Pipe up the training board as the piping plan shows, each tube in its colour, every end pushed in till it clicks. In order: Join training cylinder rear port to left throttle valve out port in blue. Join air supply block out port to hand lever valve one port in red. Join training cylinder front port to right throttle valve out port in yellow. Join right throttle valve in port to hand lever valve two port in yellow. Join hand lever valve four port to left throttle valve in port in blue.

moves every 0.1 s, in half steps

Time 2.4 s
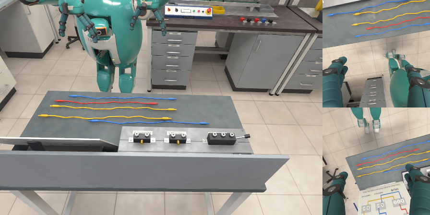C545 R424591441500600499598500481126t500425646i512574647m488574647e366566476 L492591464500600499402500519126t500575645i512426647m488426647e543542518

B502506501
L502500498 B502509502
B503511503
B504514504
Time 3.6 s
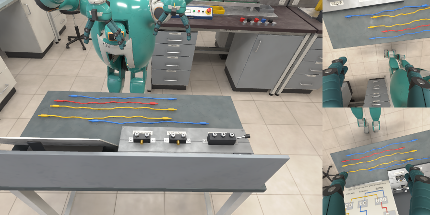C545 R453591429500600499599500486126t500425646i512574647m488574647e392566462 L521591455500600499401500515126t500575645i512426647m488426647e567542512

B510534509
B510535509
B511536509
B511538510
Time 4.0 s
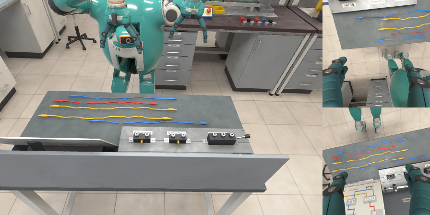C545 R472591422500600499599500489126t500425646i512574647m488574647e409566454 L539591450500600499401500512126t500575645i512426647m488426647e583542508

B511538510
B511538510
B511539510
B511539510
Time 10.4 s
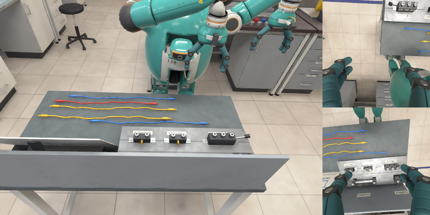C545 R545593398500600499600500499107t500437646i512562647m488562647e479564421 L618591435500600499400500499108t500563646i512438647m488438647e656542498

R408526493500510500500t500506500i500489500m500489500e397476513 Lt500494500i500511500m500511500
R404528495502512500500t500505500i500489500m500489500e396474521 Lt500495500i500511500m500511500
R407534497502514500500t500506500i500488500m500488500e406492520 Lt500494500i500511500m500511500
R407536499500518500500t500507500i500489496m500489496e410512519 Lt500493500i500511496m500511496
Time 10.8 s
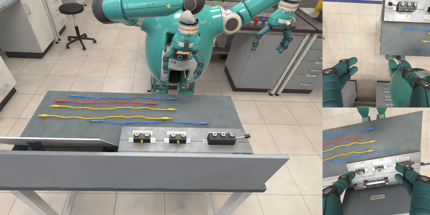C545 R524600397500600499599500489088t500444646i512549647m488549647e457560424 L617591435500600499400500499088t500556646i512451647m488451647e656542498

R407536501500520500500t500508499i500489491m500489491e412520521 Lt500492500i500511492m500511492
R409538503502520500500t500508500i500487485m500487485e419520526 Lt500492500i500512486m500512486
R410542505502520502500t500509497i500488487m500488487 Lt500491497i500512487m500512487
R408538507500522502500t500509494i500489492m500489492 Lt500491493i500511491m500511491
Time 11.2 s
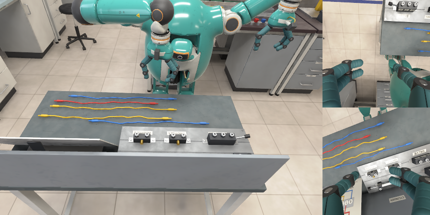C545 R504608398500600499597499474062t500453645i512533634m488533634e438564431 L617591435500600499400500499063t500546646i512467634m488467634e656542498

R409542511500524502500t500509490i500490497m500490497 Lt500491490i500510496m500510496
R411540513500524500500t500512486i500489499m500489499 Lt500490487i500510499m500510499
R411542515500524500500t500511490i500495500m500495500 Lt500489490i500505500m500505500
R411542517500526500500t500509494i500495500m500495500 Lt500491493i500505500m500505500
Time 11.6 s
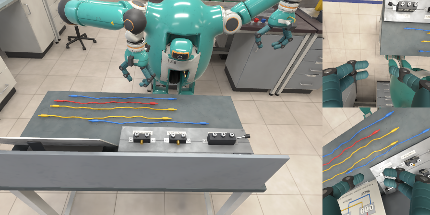C545 R484618401500600499590500457037t500468632i512521631m488521631e421569441 L617591435500600499400500499039t500533632i512478631m488478631e656542498

R412542521502526500500t500506498i500497500m500497500 Lt500493497i500504500m500504500
R412542523502526500500t500505499 Lt500495499i500504500m500504500
R412542523500526502500t500505500i500498500m500498500 Lt500495500
R413542525500528502500t500504499i500499499 Lt500497500i500500499m500500499
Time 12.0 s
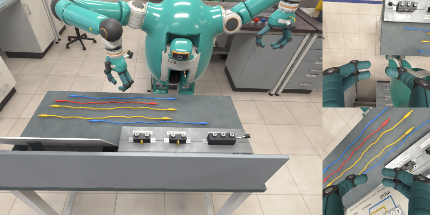C545 R464627405500600500579500439027t500474629i512519631m488519631e409572455 L617591435500600499400500499027t500526629i512481631m488481631e656542498

R413544529500530500500t500509497i500494498m500495498 Lt500493498i500504498m500504498
R415544528500528500500t500503500i500499500m500499500 Lt500497500i500501500m500501500
R415544530500528502500t500506498i500495498m500495498 Lt500496499i500503500m500503500
R414544533500530502500t500500502i500502501m500502501 Lt500492497i500506498m500506498
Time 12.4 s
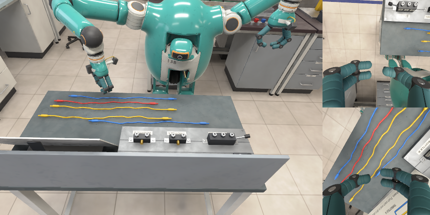C545 R445637412500600500564500423018t500480628i512516630m488516630e401572471 L617591435500600499400500499021t500521629i512483630m488483630e656542498

R416544532500532500500 Lt500499500i500501500m500501500
R416546534500532500500 Lt500500502i500497501m500497501
R418546534500532500500i500502501
R418546536500534500500 Lt500501501
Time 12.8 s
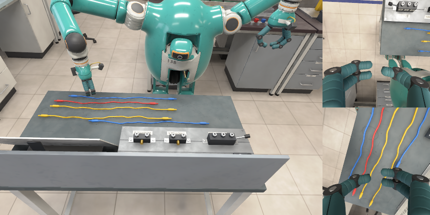C545 R426648419500600500543500410020t500481630i512517630m488518631e398570485 L617591435500600499400500499019t500519629i512483630m488483630e656542498

R420548536500534502500
R422550535500534502500
R428548535500534500500
R442540531500532500500
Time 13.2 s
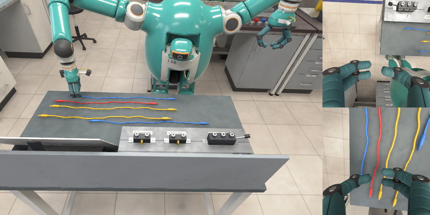C545 R409659427500600500518500402020t500481630i512518631m488518631e397568493 L617591435500600499400500499020t500519629i512482631m488482631e656542498

R453534525498528500500
R468524517498518502500
R481516511500510502500
R491508505
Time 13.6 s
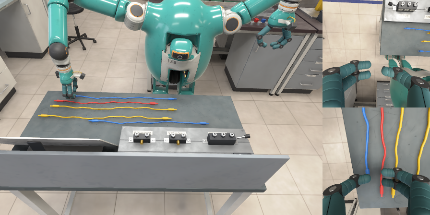C545 R402664431500600500502500400020t500481630i512518631m488518631e397567495 L617591435500600499400500499020t500519629i512482631m488482631e656542498

R498502502500502500500
hold
hold
hold
hold
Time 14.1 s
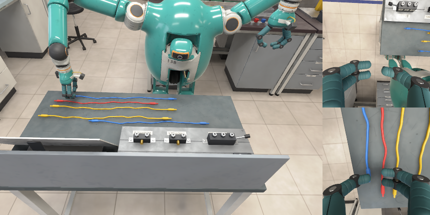C545 R402665431500600500501500400020t500481630i512518631m488518631e397567495 L617591435500600499400500499020t500519629i512482631m488482631e656542498

L498502500500498502500
L498504498500496502500
L498506498500494502500
L496510499501492504500
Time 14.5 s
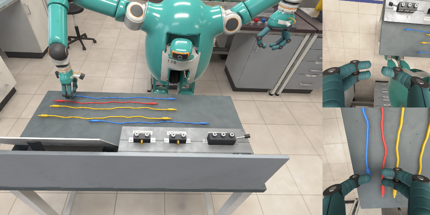C545 R402665431500600500501500400020t500481630i512518631m488518631e397567495 L617591435499600499400499496020t500519629i512482631m488482631e656542498

L493512497501488506500
L491512495501486508500
L492514497501484508500
L490518497501482510500e502502502
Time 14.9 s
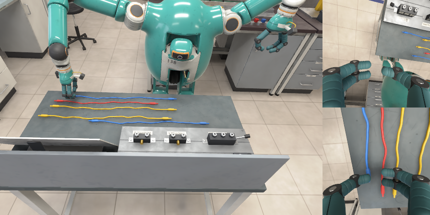C545 R402665431500600500501500400020t500481630i512518631m488518631e397567495 L615595434493600500402493484020t500519629i512482631m488482631e657543498

L489520495501480510500
L487520494501478510500
L487522494504474514500
L485522494504472514500e504506501
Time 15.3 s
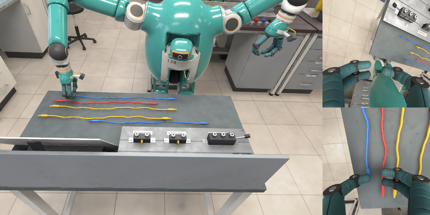C545 R401665431500600500501500400020t500481630i512518631m488518631e397567495 L612600432483599500407484466020t500519629i512482631m488482631e658543497

L485524494504470514500e500502502
L483526494506466515500e504504501
L483526494507464517500e506506501
L483528492508462517500
